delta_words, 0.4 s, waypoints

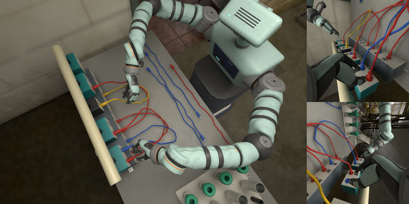R -128 651 246, -57 72 -41, 49 -10 -87, 12, tips 13 22 105, 13 56 105, 6 37 62. L -78 673 18, -57 72 -41, 49 -10 -86, 11, tips 13 -23 104, 13 -57 105, 6 -37 63. Base. Camera 912, -2 94 34, 100 2 0

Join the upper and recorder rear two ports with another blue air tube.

R right 0t500500500i500500500m500500500 L right 62 up 24 away 35 open 1t500500500i500500500m500500500 B500500500
